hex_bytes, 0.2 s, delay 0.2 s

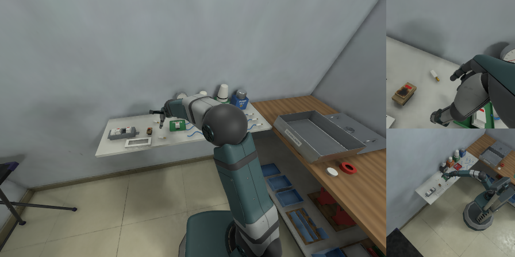R -197 535 597, -37 93 -1, -9 -2 100, 50, tips 15 3 124, 15 91 126, 6 43 74. Base. Camera 623, 0 71 71, 100 0 0

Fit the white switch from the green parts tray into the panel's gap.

64782E77283173D7BF7C3800800800800800800800800800800800800
